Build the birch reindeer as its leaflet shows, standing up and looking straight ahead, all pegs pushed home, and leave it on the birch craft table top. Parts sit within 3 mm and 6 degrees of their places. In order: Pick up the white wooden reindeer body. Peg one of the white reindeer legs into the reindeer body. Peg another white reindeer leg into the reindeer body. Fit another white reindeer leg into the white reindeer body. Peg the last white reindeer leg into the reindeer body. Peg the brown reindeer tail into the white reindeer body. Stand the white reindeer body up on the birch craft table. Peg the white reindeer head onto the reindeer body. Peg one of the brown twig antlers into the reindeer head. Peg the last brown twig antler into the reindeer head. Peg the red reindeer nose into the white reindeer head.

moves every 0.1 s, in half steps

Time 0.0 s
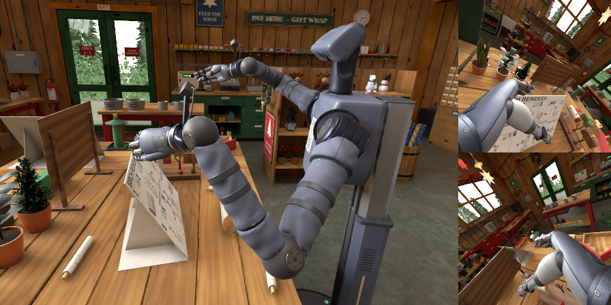C519 R469517547409537479475491596096t515488623i521606624m504606625r487607622l472604602e562522597 L454551422487539591599494516096t515512623i521394624m504394625r487393622l472396602e532596366

hold
R500496500 L500496500
R500486500e500486500 L500484500e500486500
R500470500e500470500 L500470500e503470501
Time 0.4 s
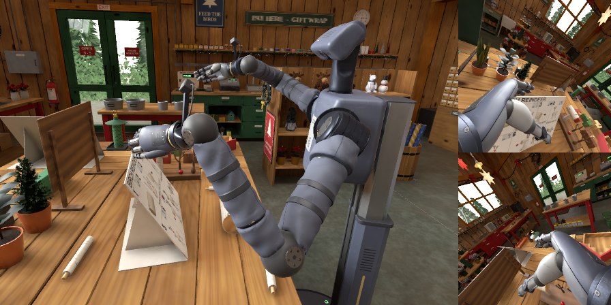C519 R469515547409537479474491596096t515488623i521606624m504606625r487607622l472604602e562521597 L454549422487539591599494516096t515512623i521394624m504394625r487393622l472396602e531595366

R502458499e500458500 L502458499e502458499
R503450501e500454500 L502450499e497454499
R500448500e500454500 L500448500e495452499
R500452500e499456498 L500452500e496454498
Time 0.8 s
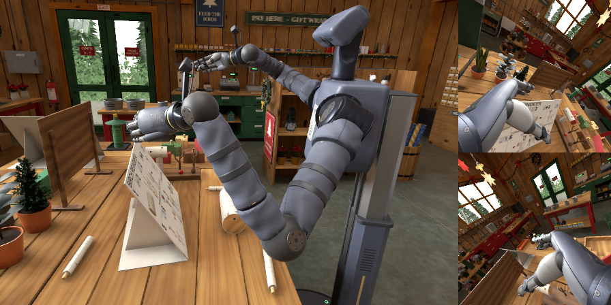C519 R469504547409537479474491596096t515488623i521606624m504606625r487607622l472604602e562511596 L454538422487539591599495516096t515512623i521394624m504394625r487393622l472396602e531585366

R500458500e500460500 L500458500e499458498
R500460500e500460500 L500460500e500460500
R500462500e500460500 L501462502e501462502
R500460500e500460500 L501462502e501462502
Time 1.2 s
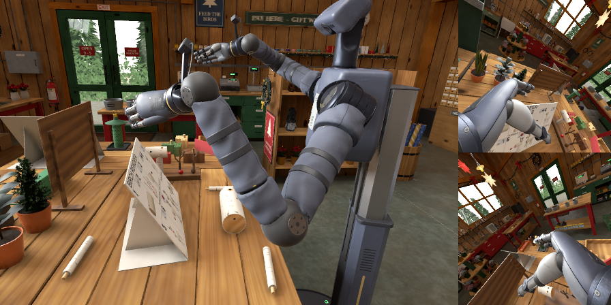C519 R469495547409537479475491596096t515488623i521606624m504606625r487607622l472604602e561502596 L454529422487539591599494516096t515512623i521394624m504394625r487393622l472396602e530576366

R500462500e500460500 L500462500e501462502
R500462500e501460502 L500460500e500460500
R501462502e501462502 L500462500e502462499
R503470501e501466502 L500470500e505466501
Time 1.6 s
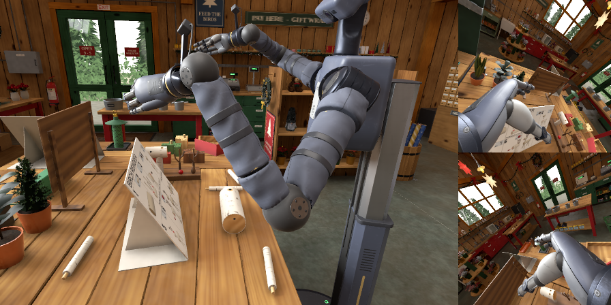C519 R469486547409537479475491596096t515488623i521606624m504606625r487607622l472604602e562493596 L454521422487539591599494516096t515512623i521394624m504394625r487393622l472396602e531567366

R502484499e501478502 L502484499e508480502
R500496500
hold
hold
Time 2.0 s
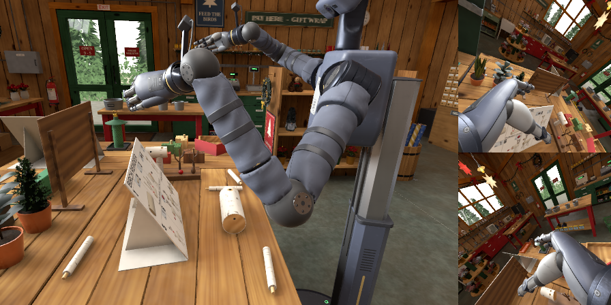C519 R469486547409537479475491596096t515488623i521606624m504606625r487607622l472604602e562490597 L455520422487539591599494516096t515512623i521394624m504394625r487393622l472396602e532565366

hold
L503502505497502502500
L517516525475510508500
L532530546451518515500
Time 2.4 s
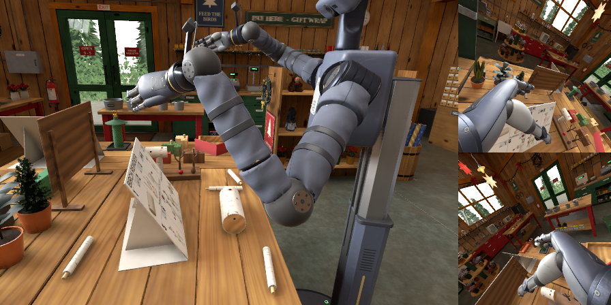C519 R469485547409537479475491596096t515488623i521606624m504606625r487607622l472604602e562490597 L457523426490550586599500511096t515512623i521394624m504394625r487393622l472396602e531564366

L538538557439522519500
L540540560439524519500
L541540562439524519500
L541540562439524519500
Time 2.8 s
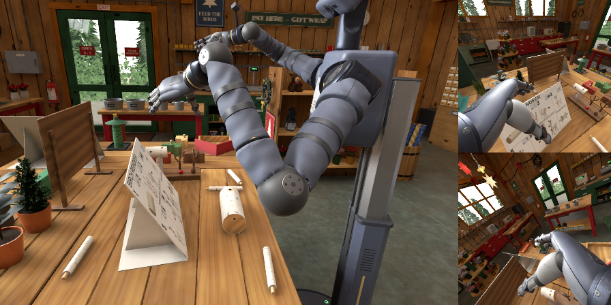C519 R469485547409537479475491596096t515488623i521606624m504606625r487607622l472604602e562490597 L466533438493583555598515489096t515512623i521394624m504394625r487393622l472396602e527556362

L540542560439524519500
L541542562439522519500
L542544563441522518500
L542544563441524518500
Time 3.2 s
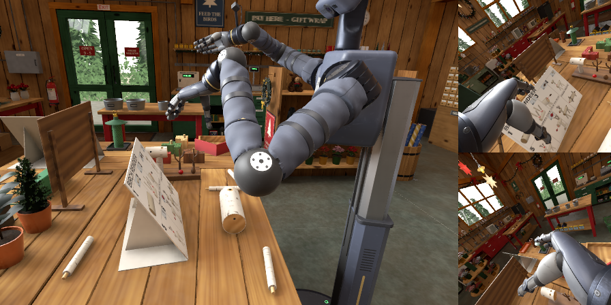C519 R469485547409537480475491596096t515488623i521606624m504606625r487607622l472604602e562490597 L474544450486598514592518464096t515512623i521394624m504394625r487393622l472396602e516550369

L543546558443528517500
L543546554447532517500
L544548546452536517500
L544546539457542514500
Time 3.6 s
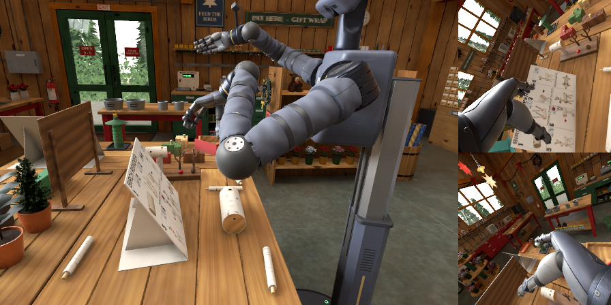C519 R469485547409537479475491596096t515488623i521606624m504606625r487607622l472604602e562490597 L483554460472594480577509437096t515512623i521394624m504394625r487393622l472396602e506548382

L543546530463548508500
L544546523466552506500
L542544517472558503500
L539544512476562498500
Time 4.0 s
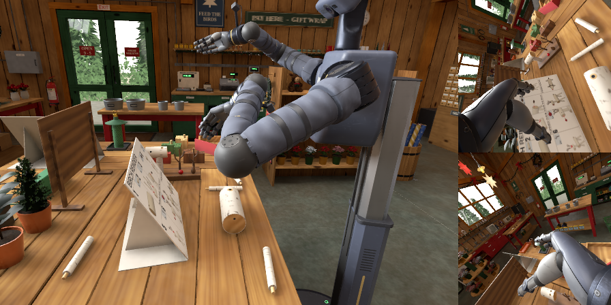C519 R469485547409537479475491596096t515488623i521606624m504606625r487607622l472604602e562490597 L492564465458586472544492411096t515512623i521394624m504394625r487393622l472396602e506548385

L535544507480562493500
L529544506483562491500
L523544507486562488500
L517546506487562482500
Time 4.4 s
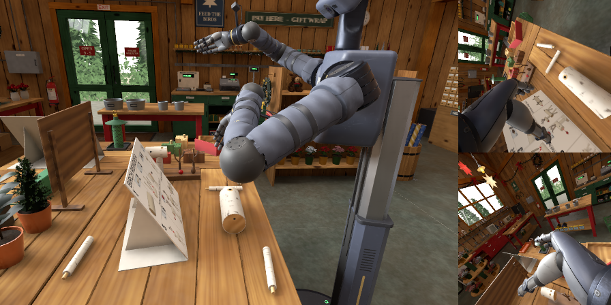C519 R469485547409537479474491596096t515488623i521606624m504606625r487607622l472604602e562490597 L498574467453587482497478403096t515512623i521394624m504394625r487393622l472396602e509547378

L512544505490562478500
L508544505491562477500
L505544504492562475500
L503544505492562475500
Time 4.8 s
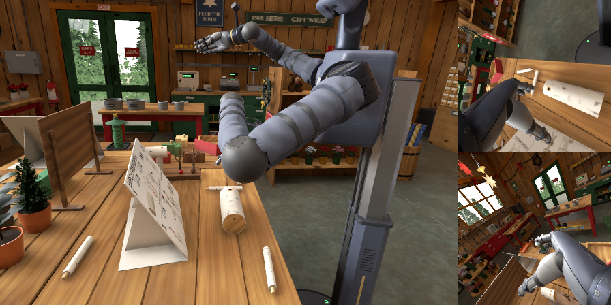C519 R469485547409537479475491596096t515488623i521606624m504606625r487607622l472604602e562490597 L500584469464593495449476418096t515512623i521394624m504394625r487393622l472396602e509546375

L503544505492562475500
L503544505492562475500
L504544507492562475500
L504546507490562476500
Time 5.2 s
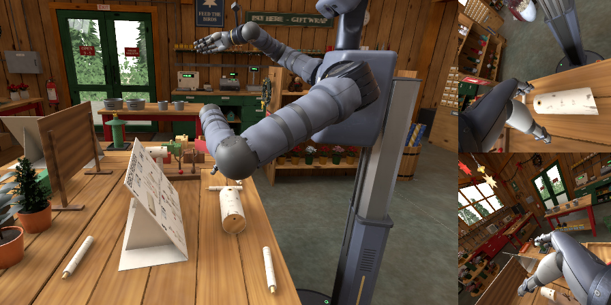C519 R469485547409537479475491596096t515488623i521606624m504606625r487607622l472604602e562490597 L502594470483599502413486452096t515512623i521394624m504394625r487393622l472396602e506548384

L502544508490562476500
L502546508490560476500
L504556507493544483500
L502558503497524490500
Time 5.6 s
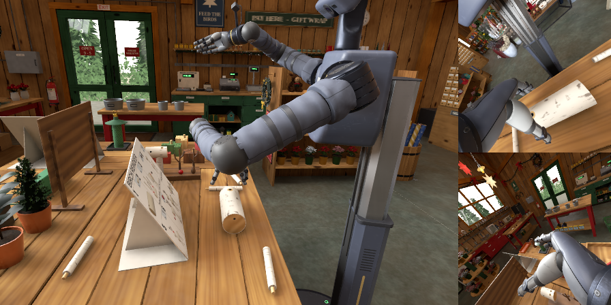C519 R469485547409537479475491596096t515488623i521606624m504606625r487607622l472604602e562490597 L503606472499600500401499489096t515512623i521394624m504394625r487393622l472396602e503552399

L502538499498510497500
hold
L502500499501500502500
hold
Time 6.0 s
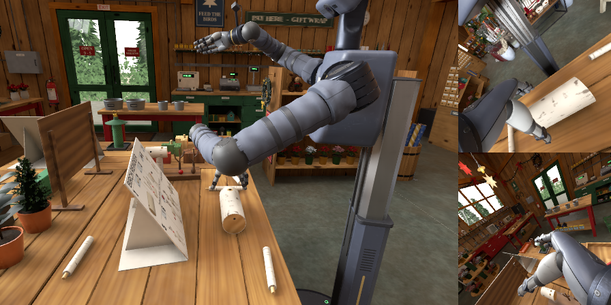C519 R469485547409537479474491596096t515488623i521606624m504606625r487607622l472604602e562490597 L503609472500600500400500492096t515512623i521394624m504394625r487393622l472396602e504554401

R497500495499500498500
R481494460499496491500
R465486421499490482500
R457482400498488478500
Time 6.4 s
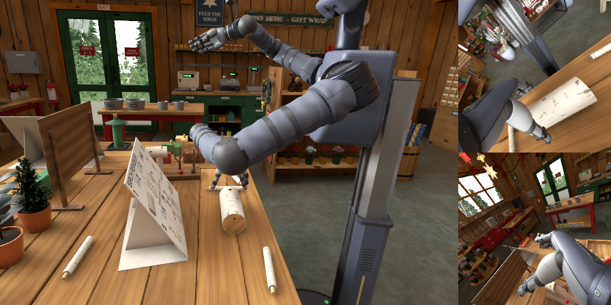C519 R464484536414545475469495595096t515488623i521606624m504606625r487607622l472604602e554486591 L503609472500600500400500492096t515512623i521394624m504394625r487393622l472396602e504554401

R455482396497490476500
R457482400500490477500
R460482405498488478500
R461484407498488478500 L501500502
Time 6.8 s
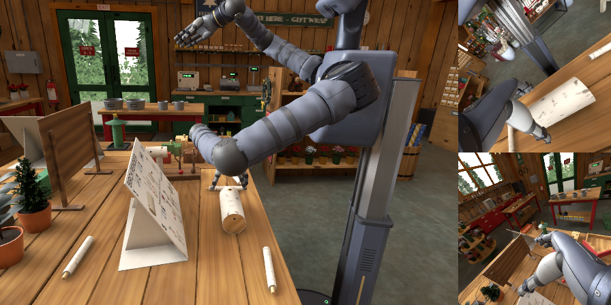C519 R455481513426559468461502592096t515488623i521606624m504606625r487607622l472604602e540478574 L503609472500600500400500491096t515512623i521394624m504394625r487393622l472396602e504554401

R460484405498490478500
R457484403498490478500
R456484401497488479500
R458484402497488479500
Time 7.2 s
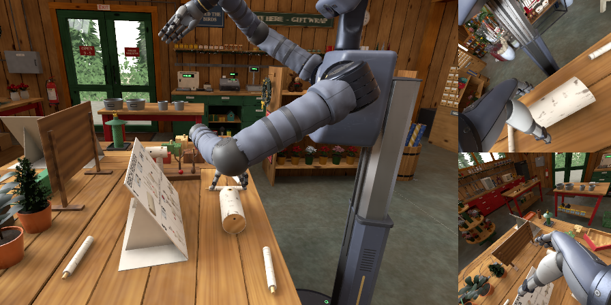C519 R447478491441571461455511588096t515488623i521606624m504606625r487607622l472604602e530472552 L503609472500600500400500491096t515512623i521394624m504394625r487393622l472396602e504554401

R460484408498490478500
R464486419499492482500
R466488427498492485500e500482386
R473490442497494488500e507486394
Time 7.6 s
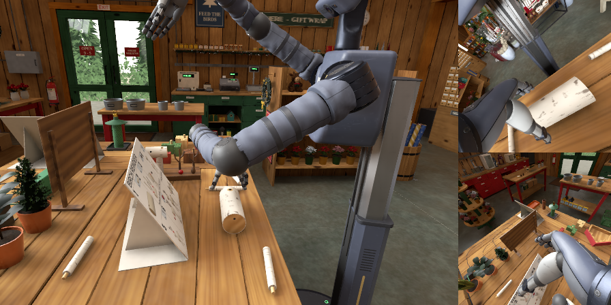C519 R439476473455578457451519585096t515488623i521606624m504606625r487607622l472604602e526469525 L503609472500600500400500491096t515512623i521394624m504394625r487393622l472396602e504554401

R486490469499496494500
hold
hold
hold
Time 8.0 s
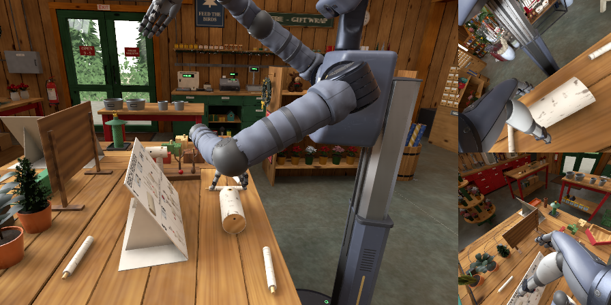C519 R439475471457579456450520584096t515488623i521606624m504606625r487607622l472604602e527468517 L503609472500600500400500491096t515512623i521394624m504394625r487393622l472396602e504554401

hold
hold
hold
Li501500500r500513502l500503502
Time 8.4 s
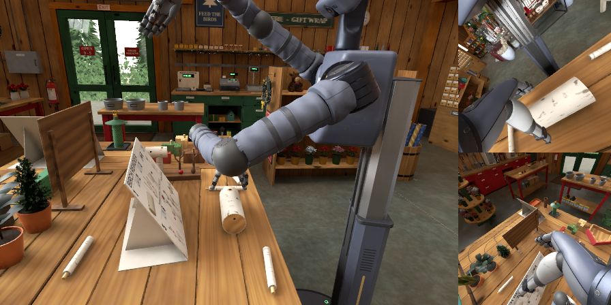C519 R438475470457579456450520584096t515488623i521606624m504606625r487607622l472604602e527468517 L503609472500600500400500491096t515512623i521394624m504394625r487394622l472396602e504554401

Li502500500m501500500r500540494l502524507
Li502500500m502500500r502561468l506556494
Lr503550450l507560465
Lr502524457l504537454
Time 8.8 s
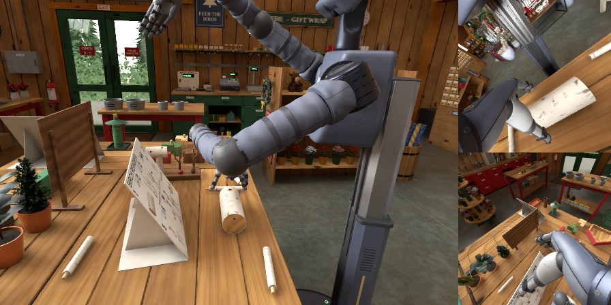C519 R438475471457579456450520584096t515488623i521606624m504606625r487607622l472604602e527468517 L503609472500600500400500491096t515512623i523394624m506394625r490459582l478460584e504554401

Lr501505479l501509465
hold
L502500499t500499501i501503501m500502500r500499494l501499495
R508516505482502490500e498500520 L519496470506500499500t500490501i501513501m500510500r500499495
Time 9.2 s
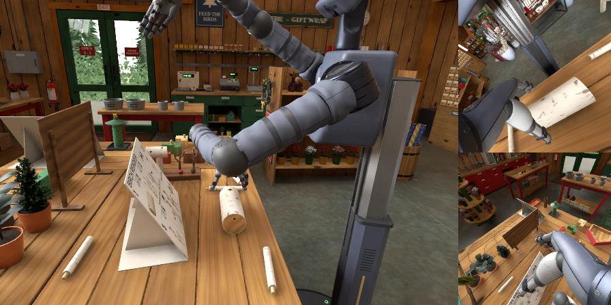C519 R439475471458579455450522584096t515488623i521606624m504606625r487607622l472604602e527468517 L504609471500600501400500492096t515512623i524396625m506395625r490460568l479461560e504554400

R516538511460504475500e493506551 L544492425515498498500t500487501i500515501m500512500
R523550515447506466500e488516570 L556492398520496498500t500486501i500511500m500512500
R523556512444506464500e479538575 L557494392519498496500i500510500m500512500
R524556514443506462500 L547498391514498496500i500511500m500512500
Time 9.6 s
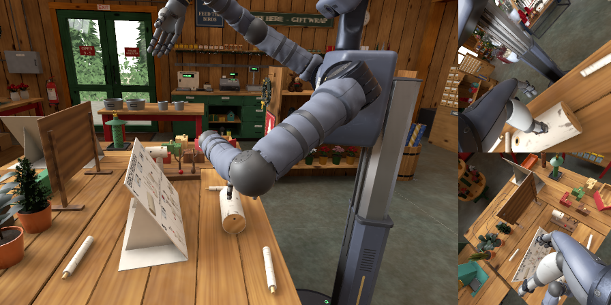C519 R444486472473564428465563569096t515488623i521606624m504606625r487607622l472604602e524473531 L516607449501599514401503490068t515496625i524414626m506412625r490460566l479461560e514553375

R522558517443504462500 L535502389509496495500t500497498i500511500m500512500
R522558517444504464500 L525508388t500490500i500511500m500512500
R523558515444506464500 L520514388498498497500t500488500i500505500m500505500
R523554512444506461500 L525520388495502499500t500489500i500504500m501505500
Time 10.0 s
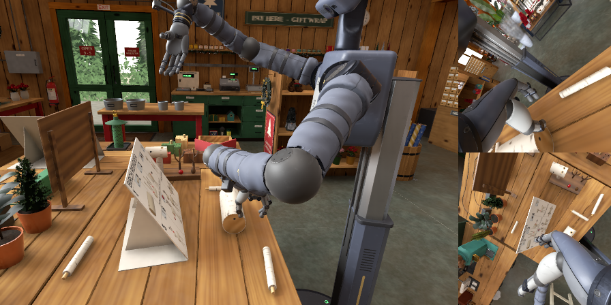C519 R449497475484534408490593536096t515488623i521606624m504606625r487607622l472604602e521488548 L522609425503599516401505488046t515486625i524425626m506423625r490460566l479461560e529544353

R522552510444506461500 L528526390488508500500t500499500i500503500
R521548508446508460500 L536532395483514503500t501489498i499508498m500509498r500500498l500500499
R519546509448508459500 L542538401480518505500t500496500i500500499m500501500r500500499l500499500
R518542508449508460500 L535546426482518506500t500490499i500503499m500504499l500500499e519482484
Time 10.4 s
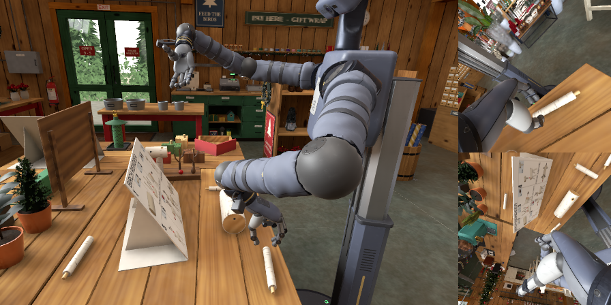C519 R453506476483500402522597496096t515488623i521606624m504606625r487607622l472604602e521508559 L530617402501600504400501498034t516478624i523429624m506429625r490460565l479461559e539536344

R517538506449510460500 L521556457489512504500t499502501i500496501m500497501r500500501l500500501
R514534504450510458500 L509544481
R513530502450510455500 L503520494497502499500i500497501
R512524500453510456500
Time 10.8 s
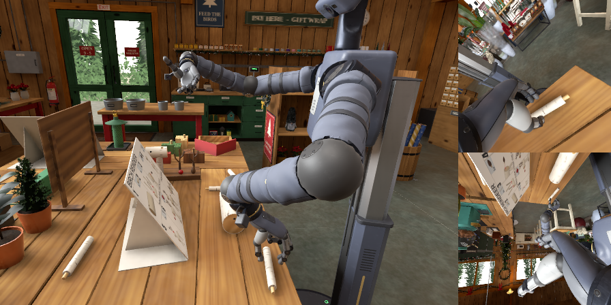C519 R456512477469472409550576460096t515488623i521606624m504606625r487607622l472604602e525527565 L532625398500600500400500503038t515480625i523427626m506427625r490460566l479461560e540537344

R512520500455512455500
R512516500455512452500
R511512498455510452500
R508508498455512452500
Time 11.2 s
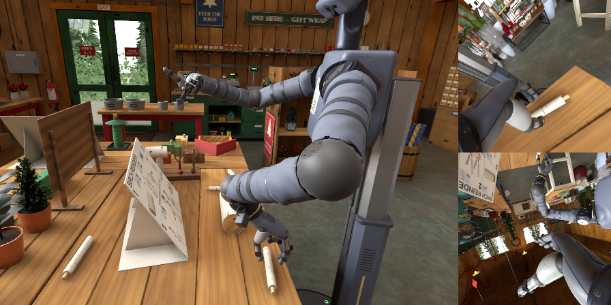C519 R457515477448459425567536435096t515488623i521606624m504606625r487607622l472604602e531543566 L532625398500600500400500502038t515480625i523427626m506427625r490460566l479461560e540537344

R505506497457512451500
R507506496458510453500
R509508495457510451500
R512514497459512450500
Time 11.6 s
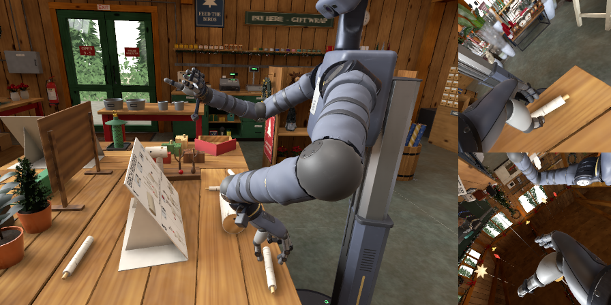C519 R458516477429461441566493426096t515488623i521606624m504606625r487607622l472604602e539557565 L532625398500600500400500502038t515480625i523427626m506427625r490460566l479461560e540537344

R518524499461512449500
R523536500461512449500
R528550500462510448500
R536564502464510447500
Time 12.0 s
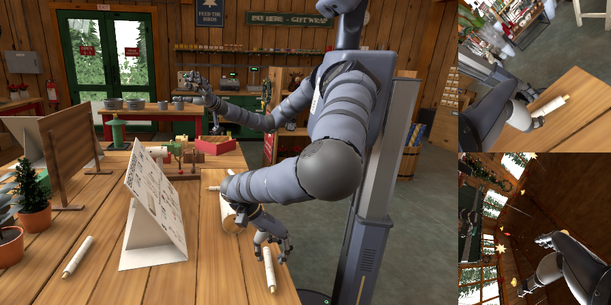C519 R462525478412480457547447429096t515488623i521606624m504606625r487607622l472604602e551570563 L532625398500600500400500502038t515480625i523427626m506427625r490460566l479461560e540537344

R540574502466510446500
R545580501468510445500
R547582500472512445500
R546582496478516443500
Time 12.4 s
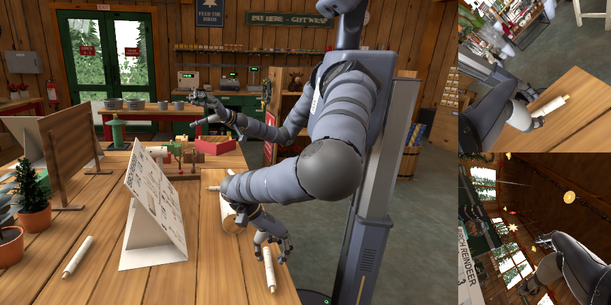C519 R472546479407515467506417445096t515488623i521606624m504606625r487607622l472604602e569583559 L532625398500600500400500502038t515480625i523427626m506427625r490460566l479461560e540537344

R545578494483520443500
R544576492486524441500
R545574490492526440500
R545572490497526439500
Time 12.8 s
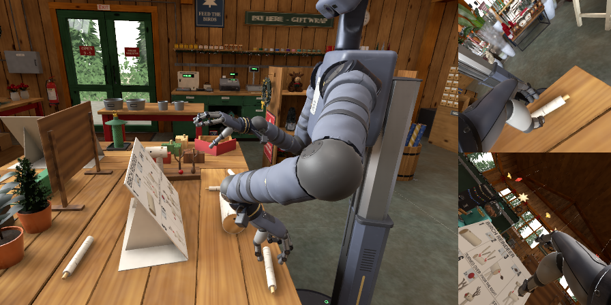C519 R481562478415549478465418454096t515488623i521606624m504606625r487607622l472604602e584591548 L532625398500600500400500502038t515480625i523427626m506427625r490460566l479461560e540537344

R544572488499526440500
R543574486498528438500e508514442
R541574487498528438500e479504468
R539574491498528438500e459498482
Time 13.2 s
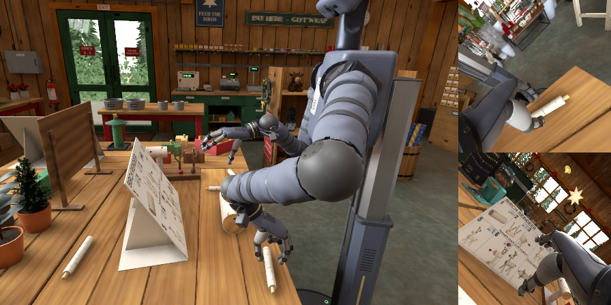C519 R493582475448585493420449469096t515488623i521606624m504606625r487607622l472604602e587594537 L532625398500600500400500502038t515480625i523427626m506427625r490460566l479461560e540537344

R539576491500528437500e450494486
R540576493500526437500e461496469
R540576493499526440500e483502447
R533576492500522453500e503504454 L502500499
